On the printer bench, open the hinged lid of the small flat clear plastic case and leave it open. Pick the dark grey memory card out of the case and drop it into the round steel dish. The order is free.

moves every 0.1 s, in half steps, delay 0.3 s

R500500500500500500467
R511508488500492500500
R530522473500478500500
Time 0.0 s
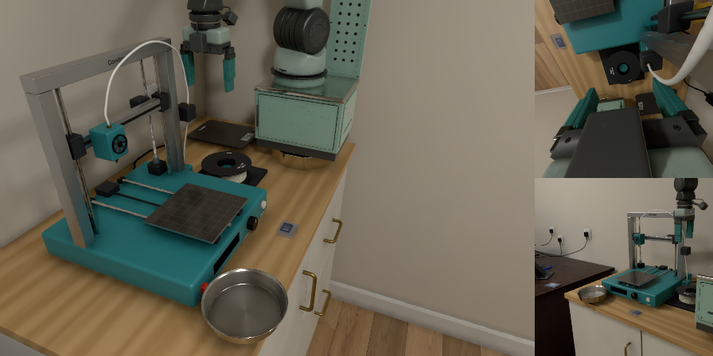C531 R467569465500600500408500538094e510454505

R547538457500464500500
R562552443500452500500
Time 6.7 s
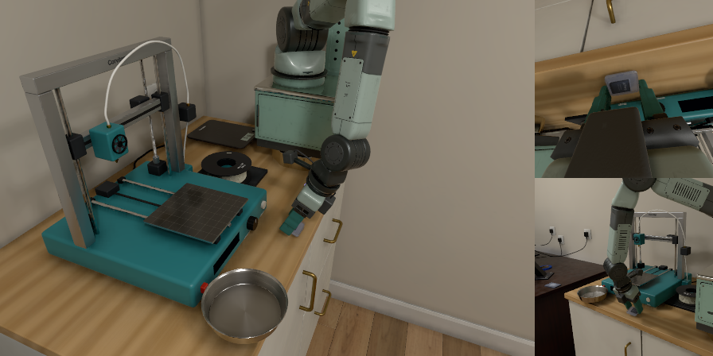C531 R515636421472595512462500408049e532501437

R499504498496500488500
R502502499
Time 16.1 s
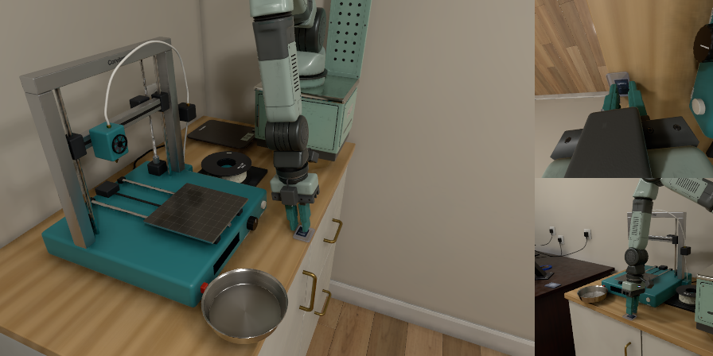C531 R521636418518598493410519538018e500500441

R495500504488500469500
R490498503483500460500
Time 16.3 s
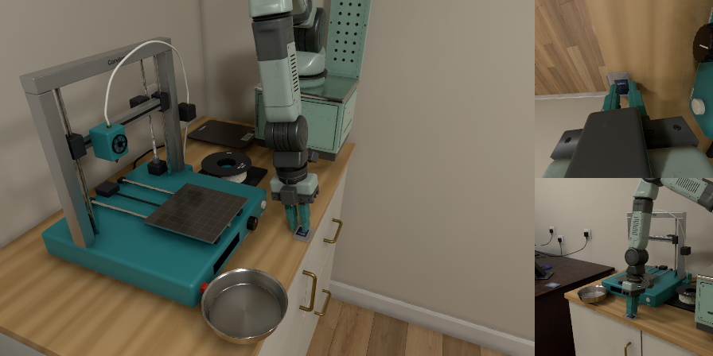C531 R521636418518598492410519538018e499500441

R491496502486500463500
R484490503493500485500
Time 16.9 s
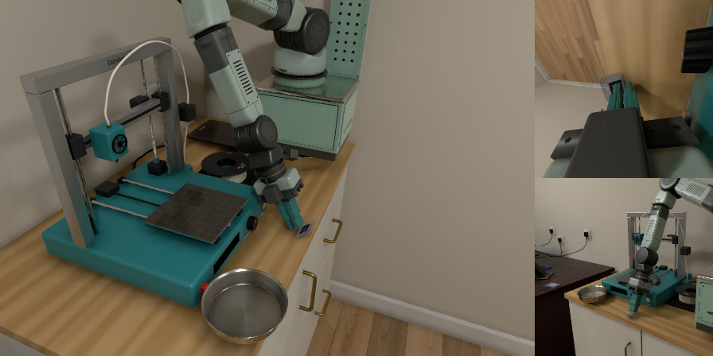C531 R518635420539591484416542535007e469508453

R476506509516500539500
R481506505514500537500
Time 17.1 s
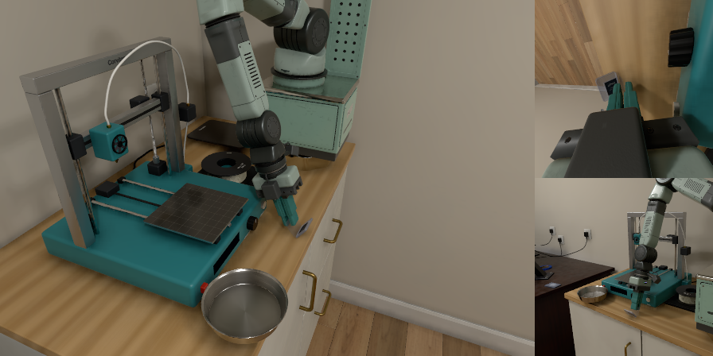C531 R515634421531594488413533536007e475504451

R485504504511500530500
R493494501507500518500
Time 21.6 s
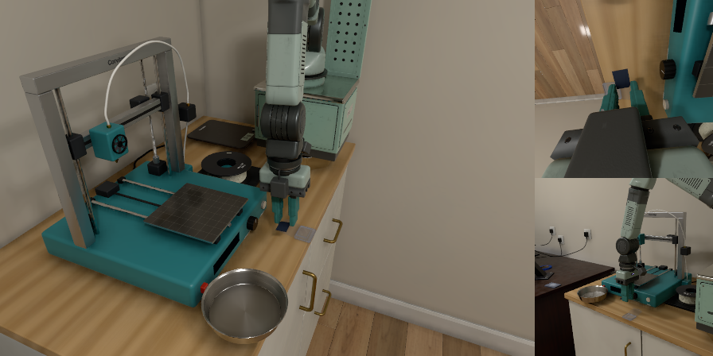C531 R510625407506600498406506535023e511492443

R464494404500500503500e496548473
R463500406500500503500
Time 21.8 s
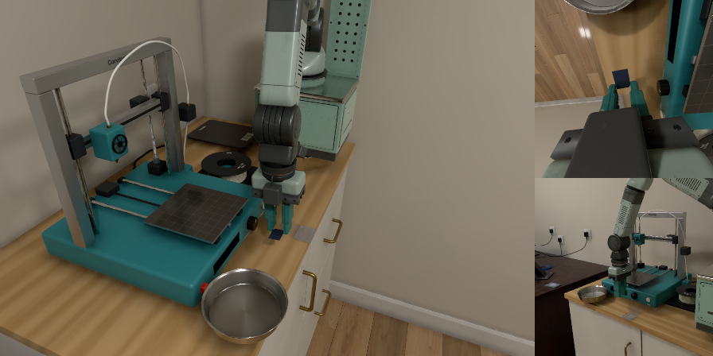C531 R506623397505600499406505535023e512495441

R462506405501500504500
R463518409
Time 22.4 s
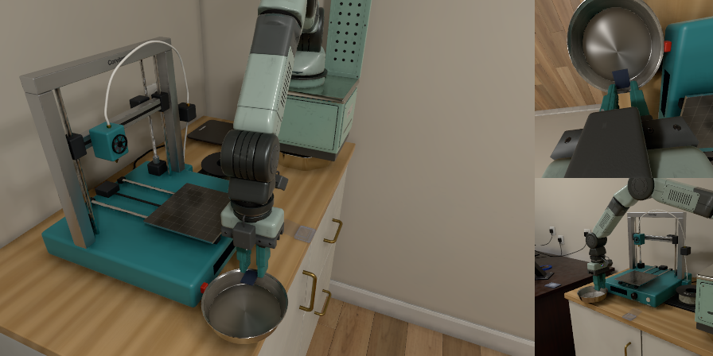C531 R494625368502600500406501535023e509517431

R494530487498500501500
R499514496
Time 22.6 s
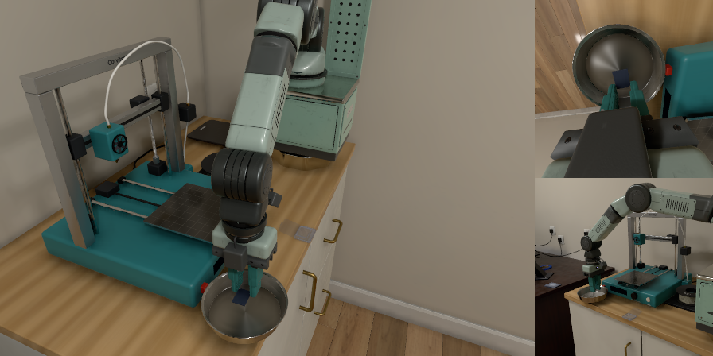C531 R492629363501600501406501535023e509523429

R499504498498500501500
hold
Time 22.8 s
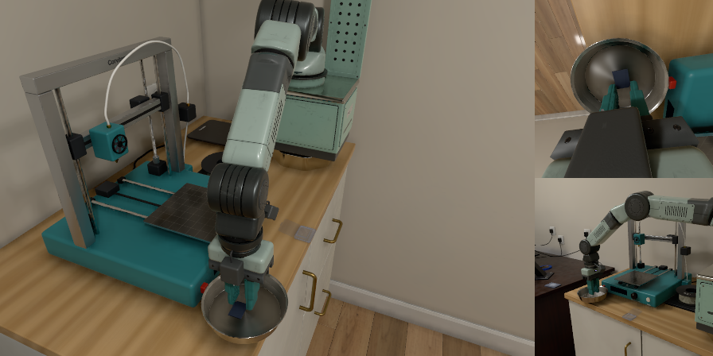C531 R491633361501600501406501535023e508530428

R500500500
R502500499500500500523
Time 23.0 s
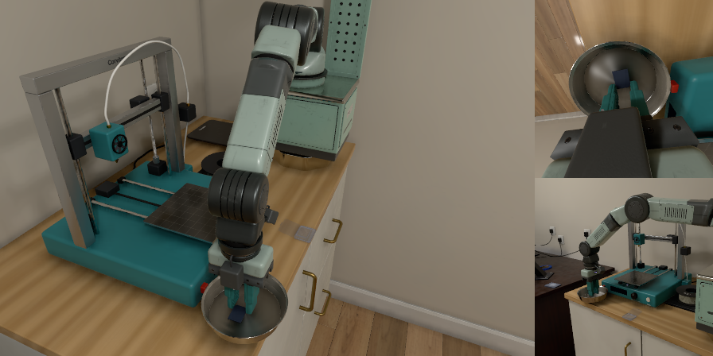C531 R491634361500600500406500535023e508532428

hold
R500500500
hold
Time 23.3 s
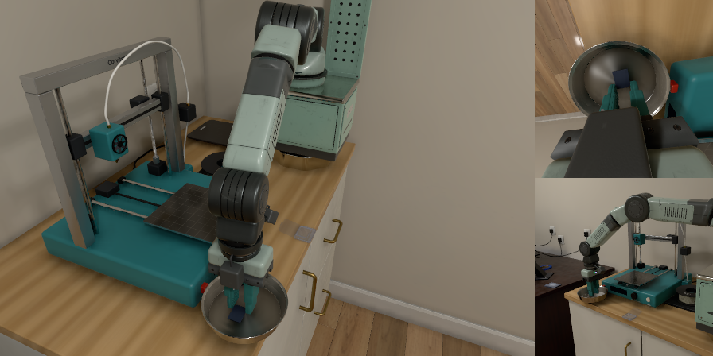C531 R491634361500600500406500535023e508532428

hold
hold
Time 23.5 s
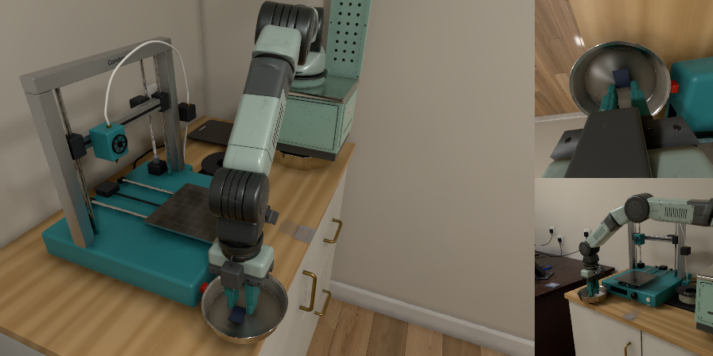C531 R491634361500600500406500535031e508532428

R500496500
R500476500
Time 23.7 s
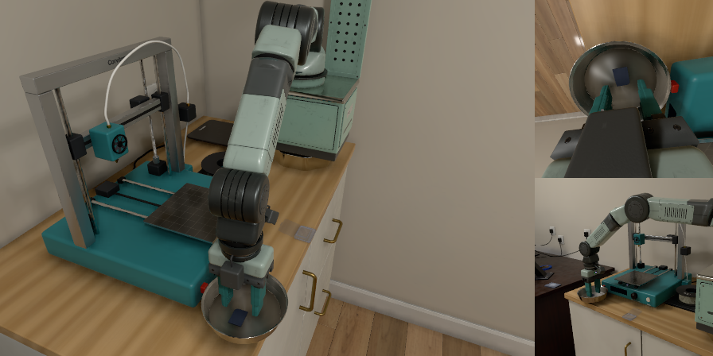C531 R491634361500600500406500535046e508532428

R500450500
R499420498
R500406500
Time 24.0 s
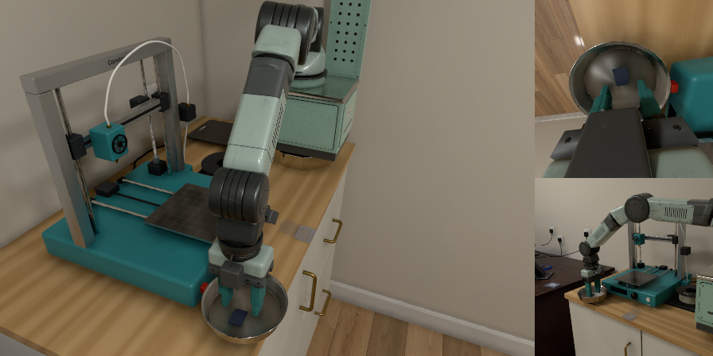C531 R491633361500600500406500535046e508530428

R500410500
R500426500
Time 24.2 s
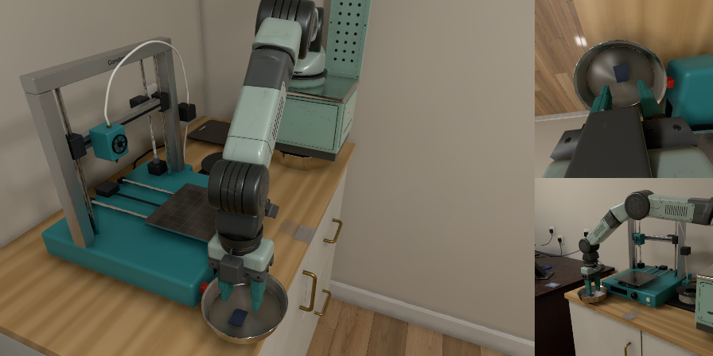C531 R491627361500600500406500535046e508524429

R500456500
hold
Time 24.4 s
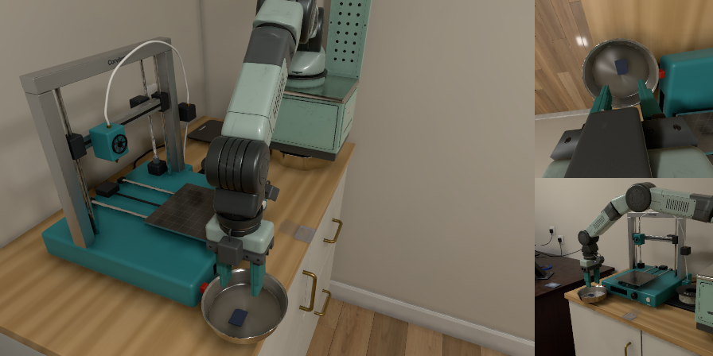C531 R491616361500600500406500535046e509517431

hold
hold
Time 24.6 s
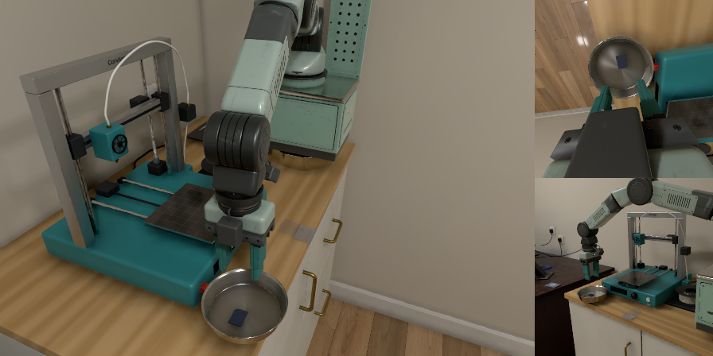C531 R491609361500600500406500535046e509514432

hold
hold
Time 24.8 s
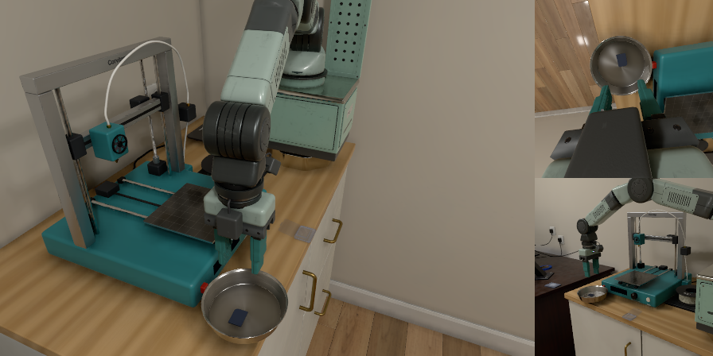C531 R491609361500600500406500535046e509514432

hold
hold
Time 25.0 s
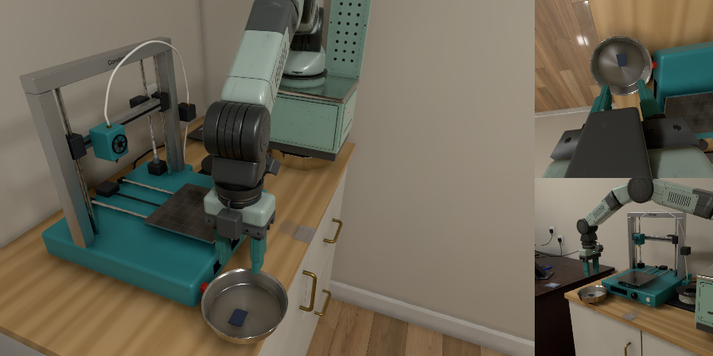C531 R491609361500600500406500535046e509514432

hold
hold
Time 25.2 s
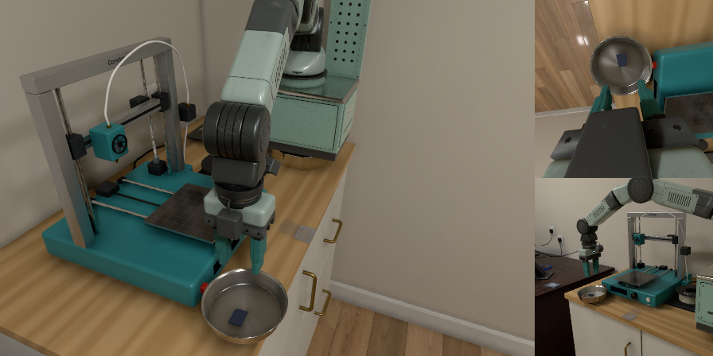C531 R491609361500600500406500535046e509514432

hold
hold
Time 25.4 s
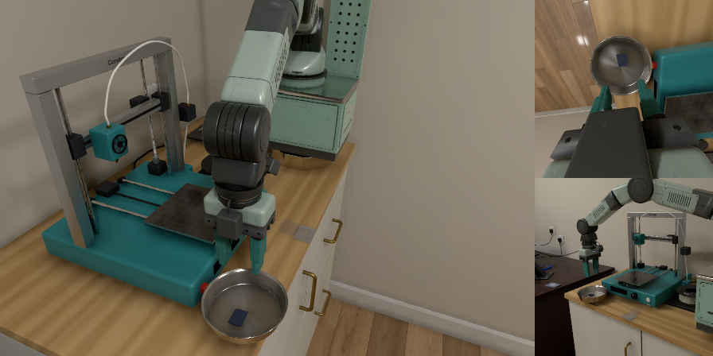C531 R491609361500600500406500535046e509514432

done
